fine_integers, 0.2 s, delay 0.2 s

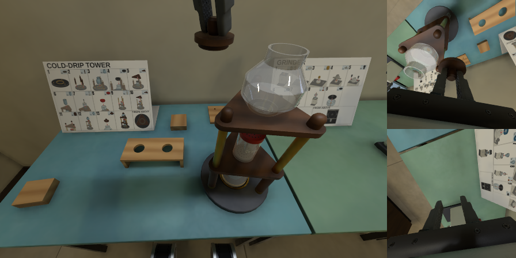R 439 -482 347, -1 -17 -98, 100 -4 0, 38. L 374 -31 453, 27 -25 -93, 67 74 0, 21. Base. Head 0 46. Camera 121 0 496, 69 0 -72, 0 -100 0
43943,-48223,34718,21746,20914,-1928,3824,37381,-3081,45330,10035,25942,-1907,2051,0,0,0,2,8030

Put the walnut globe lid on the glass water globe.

43930,-48236,34724,21753,20919,-1916,3824,35563,-13043,47772,13386,24494,-2544,14,5,5,4,0,8041
